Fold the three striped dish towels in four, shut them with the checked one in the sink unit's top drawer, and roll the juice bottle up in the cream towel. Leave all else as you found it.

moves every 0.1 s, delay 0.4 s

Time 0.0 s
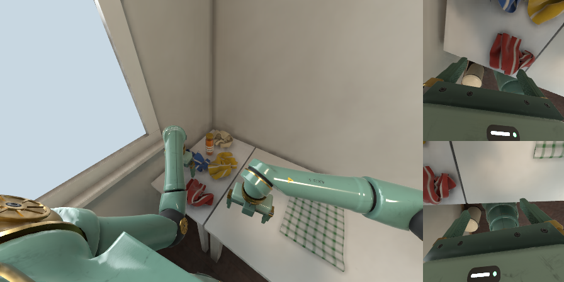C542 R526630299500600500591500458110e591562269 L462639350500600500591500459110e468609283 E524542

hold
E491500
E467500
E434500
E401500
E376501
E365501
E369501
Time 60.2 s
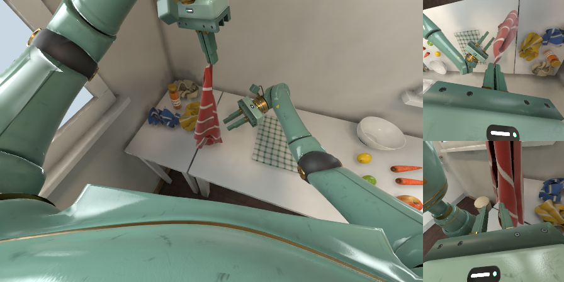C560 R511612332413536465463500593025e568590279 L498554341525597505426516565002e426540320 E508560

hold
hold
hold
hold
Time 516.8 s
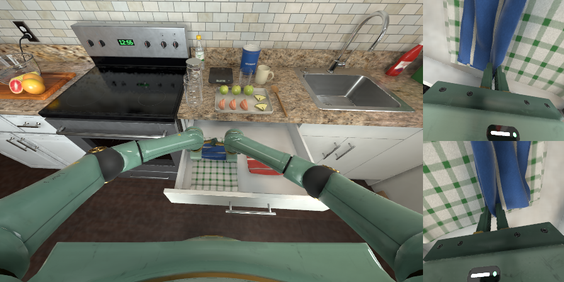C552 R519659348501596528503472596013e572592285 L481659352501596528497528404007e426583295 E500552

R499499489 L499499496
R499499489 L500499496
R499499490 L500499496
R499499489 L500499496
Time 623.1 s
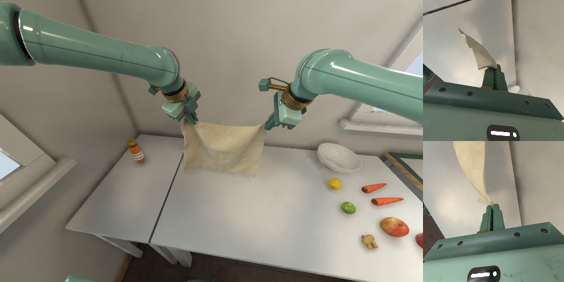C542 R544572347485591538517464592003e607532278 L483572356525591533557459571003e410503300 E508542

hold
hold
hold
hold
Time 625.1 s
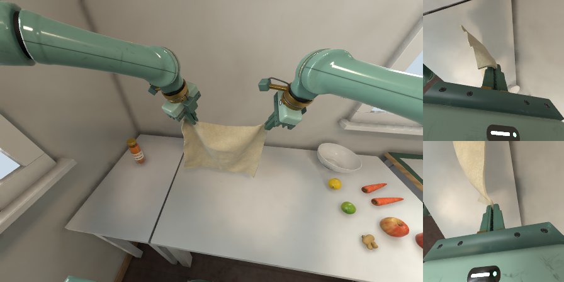C542 R544572347485591538517464592003e607532278 L483572356525591533557459571003e410503300 E508542

hold
hold
hold
hold
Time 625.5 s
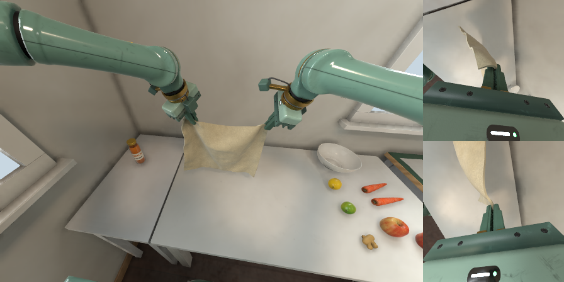C542 R544572347485591538517464592003e607532278 L483572356525591533557459571003e410503300 E508542

hold
hold
hold
hold
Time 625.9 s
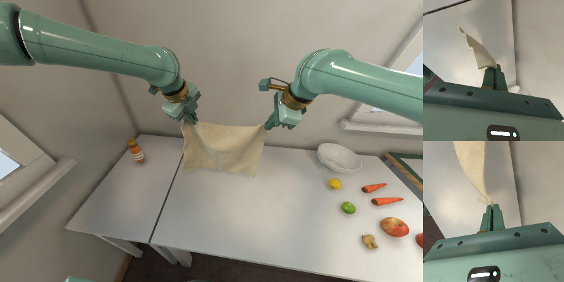C542 R544572347485591538517464592003e607532278 L483572356525591533557459571003e410503300 E508542

hold
hold
R502505512 L501504512
R504509525 L503509525500500499500
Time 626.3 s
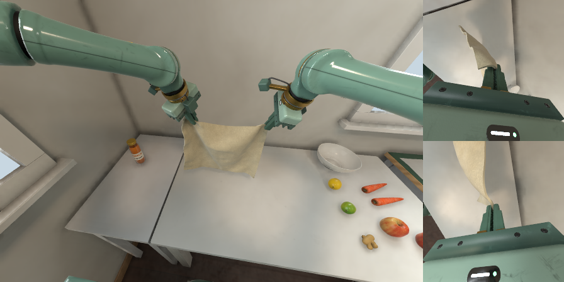C542 R544572347485591538517464592003e607532278 L483572356525591533557459571003e410503300 E508542

R505512532501500499500 L504513532
R505512532 L504512532500500498500
R504512529 L504511529
R504512527e484506511 L504512528501500498500
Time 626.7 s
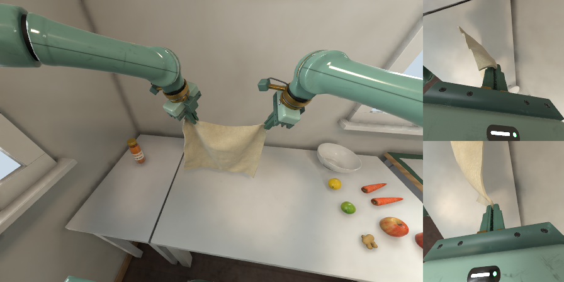C542 R545574350485591538518464592003e606533280 L483573359525591533557459571003e411504302 E508542

R504514526501501499500 L504514527
R504516525 L503516525
R503518520 L503517520
R503518513 L502518514
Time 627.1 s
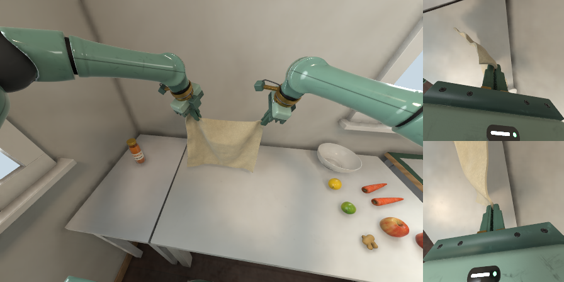C542 R547579363485591539517464592003e600537285 L485579372527591532557458571003e416512308 E508542

R501520503502500500500 L501520504502499500500e504509503
R500521495503500500500 L499521495503499500500e496503500
R499521488503500499500 L498521487e492501499
R498521483503500499500 L497521482502500499500e488501498
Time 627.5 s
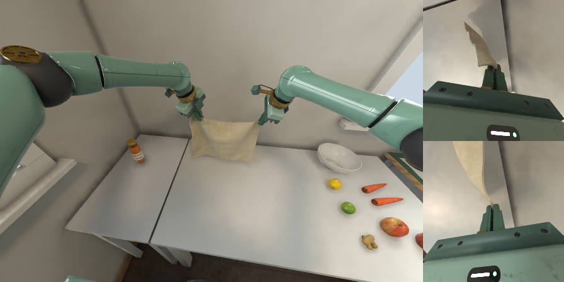C542 R548587373486591539518464591003e593541289 L486587382527591532556458571003e423521312 E508542

R497522479 L496521479502500499500e484505497
R497522477502500500500 L496522476502501500500e483510498
R497522475 L497522475e484512498
R497522474501500500500 L497522474502501500500e488507498
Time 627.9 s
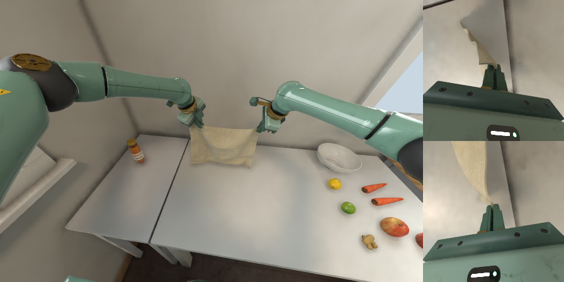C542 R548596370487590542518460590003e595546287 L486596380527590535556456570003e422524313 E508542

R497522475501500500500 L496521474502501501500e488509498
R497521476502500500500 L496521475502502501500e486516498
R496520477 L497520477502502501500e486521498
R496519478501500499500 L497519478502503501500e486522497
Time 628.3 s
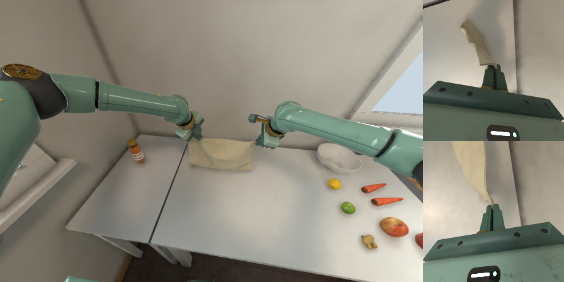C542 R547606361487589544518458589003e602550283 L485606370528588537556453568003e416527312 E508542

R497519478501500499500 L497519478502503501500e488520497
R498519478 L497519478502503501500e488521496
R497519479501500500500 L497519478503503501500e488523495
R497520479 L497519479503503501500e490521495
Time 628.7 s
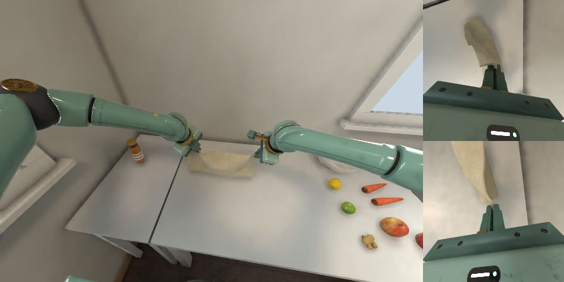C542 R545615350487588546518456588003e606555278 L483615360527588540559452565003e410533311 E508542

R497519479502500500500 L496519479503503501500e492522495
R497518479 L497519479502503502500e490526493
R498519478501500499500 L497519478502503502500e489530491
R497519478501500499500 L497518479503504501500e491528490
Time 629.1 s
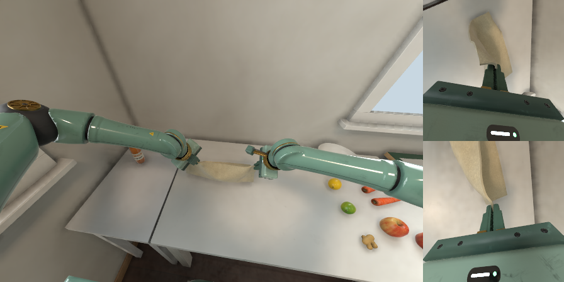C542 R544622342488587548518455587003e608560275 L482622352528587541562451561003e405542309 E508542

R497519478502500499500 L497519478503504501500e491528488
R497519478 L497519477503504502500e491531486
R497519477501500500500 L497519477503504502500e491532484
R497520476501500500500 L497520476502504502500e491532482
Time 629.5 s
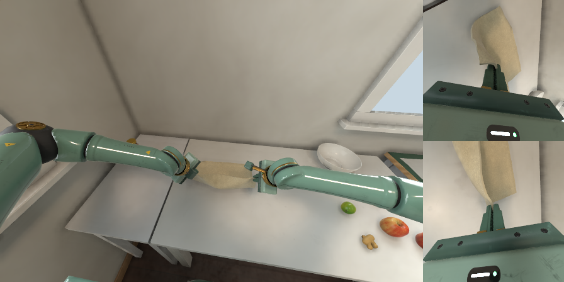C542 R543630333488586549518453586003e610565271 L480630343527586543566451557003e401553306 E508542

R497519477 L497519476502504502500e492531480
R497519477501500500500 L496518477503504502500e493527480
R497519476501500500500 L496519476503503502500e494525480
R497519476502501499500 L497519476503504502500e496522481
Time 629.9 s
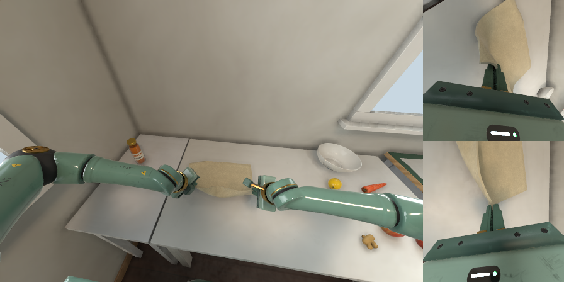C542 R541640323489585551517451585003e611571267 L479640332528585545571450550003e397565300 E508542

R497519475502501499500 L497519475503504502500e495523479
R496518474502500500500 L497518475504504502500e496522478
R497517475502500500500 L496517475504505502500e496521477
R497516476502500499500 L496516475504505503500e496517478
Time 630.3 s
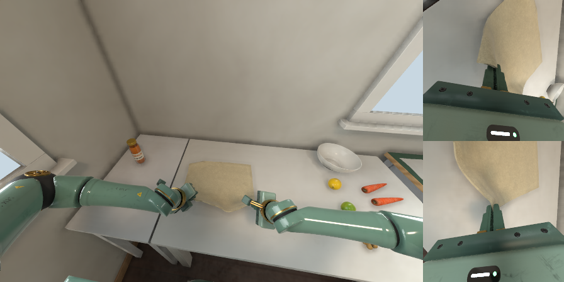C542 R540648313489584553518450584003e611577263 L477648322528584546575451544003e394577292 E508542

R496514477502500499500 L497514477503503502500e498513483
R497511480 L498511480501502501500e498511484
R498509481 L498509481501502501500e497511483
R498507483 L498506483501502501500e497508486
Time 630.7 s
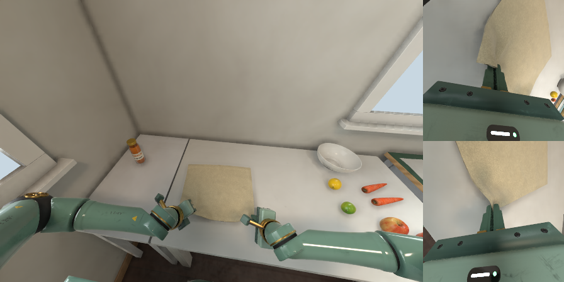C542 R538656302490583555518447583003e610584257 L475656312528583549579451537003e392587283 E508542

R498504489 L498503490
L499501496500501501500
hold
hold
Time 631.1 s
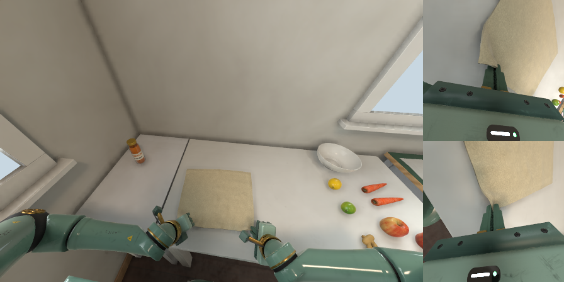C542 R537660294491582556518446582003e609589253 L474661303528582550582452533003e390592275 E508542

hold
hold
L500500501
hold
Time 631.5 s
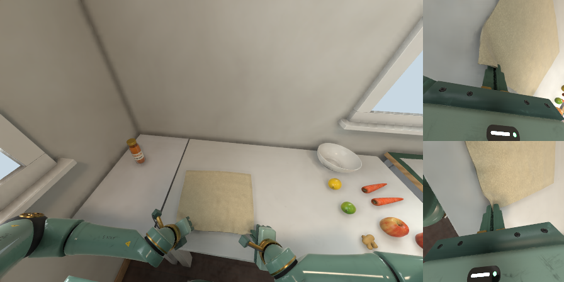C542 R536661292491582556518446582003e609590251 L474661301528582550582453532003e390593274 E508542

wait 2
R500499499500500500511 L500499499500500500511
R500498499500500500521 L500499499500500500521
R501498498 L499498498
R501497497500500500504 L499497497500500500504
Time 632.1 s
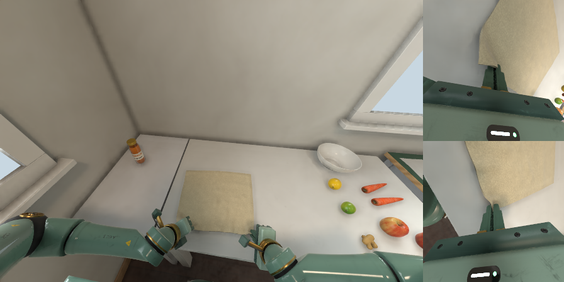C542 R536661292491582556518446582003e609590251 L474661302528582550582453532003e390593274 E508542

R500495496 L499495496
R500493495 L498493495
R502490493497500500500 L496490494500504504500
R504487492494500499507 L495488494500508508504
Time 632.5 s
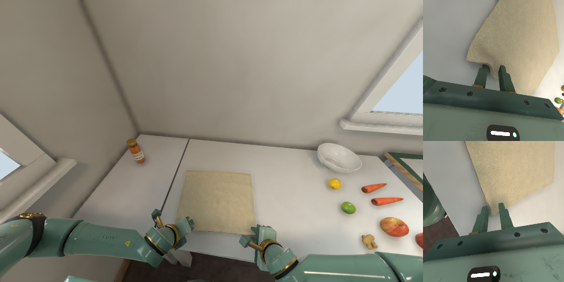C542 R537661291491582556518446582028e609590251 L474661301528582550582453532028e390593274 E508542

R507483492491500499500 L494485495499509510500
R508480493489500499505 L493482496500509510500
R510478493488500499500 L493480496500509510500
R510479492489499499500e510479508 L494481497500509509500e499491510
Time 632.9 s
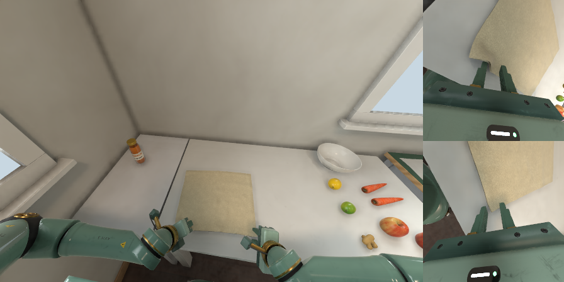C542 R537658289491583555518447583028e610589250 L473658299527583549584455530028e389592273 E508542

R506486495493500499500e507486506 L496488498500505506500
R502495499497500500500 L498496500500501502503
hold
hold
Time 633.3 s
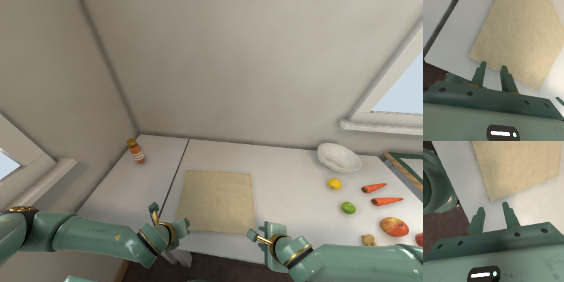C542 R541648286492591540517462591040e615582252 L470649297521587545594469516032e387589276 E508542

hold
hold
L497496503501506504500
L494492507503511508504
L493491508504512510500
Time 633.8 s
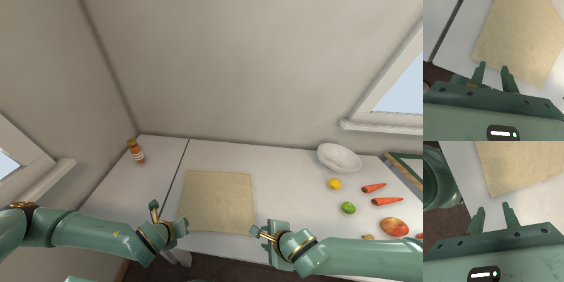C542 R542646285492593536516466593040e616579253 L469648297519587545595472514035e387587278 E508542

L493491508505512510500
L493491508505513510503
L492491509504513510506
L493492509504512510500
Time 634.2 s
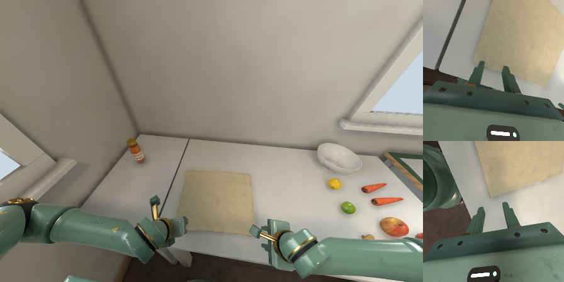C542 R542646285492593536516466592040e616579253 L467646298518587545597478505039e387585279 E508542

L493491508504512510500
L493491508505513510500
L492491509505513510505e498489507
L492492509504512510500
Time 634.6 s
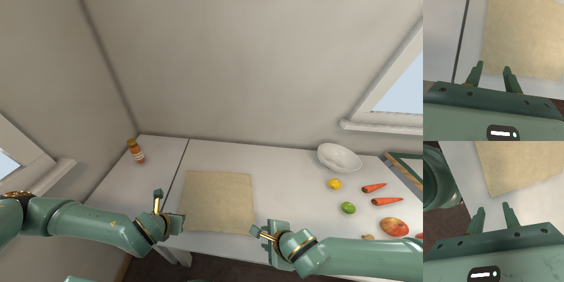C542 R542646285492593536516466592040e616579253 L464642303513586549598495483045e386582281 E508542

L492492510504512511503
L491494510504512511500
L490496511504512512503
L489497511504511513500
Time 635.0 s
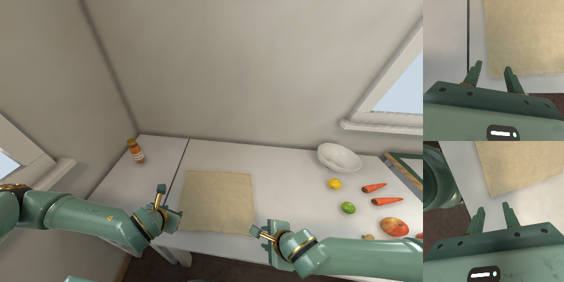C542 R542646285492593536516466593040e616579253 L461638306510585553593511465050e385578284 E508542

L489497512504511513503
L489498512504511513500
L489498512504511513503
L489498512504511513500e500492504
